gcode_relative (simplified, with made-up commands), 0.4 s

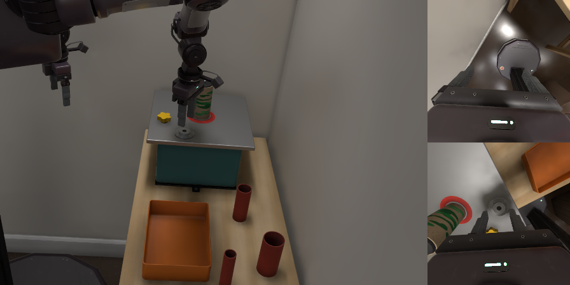R 471 -119 247, 0 0 -100, -84 -54 0, 48. L 221 254 192, 0 0 -100, 0 -100 0, 110. Base. Camera -174 -1101 939, 51 66 -55, 83 -55 11

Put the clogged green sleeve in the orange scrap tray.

T1 G91 G1 X17.5 Y12.1 Z68.3 A0.2 B-0.2 C-2.3 S66.2
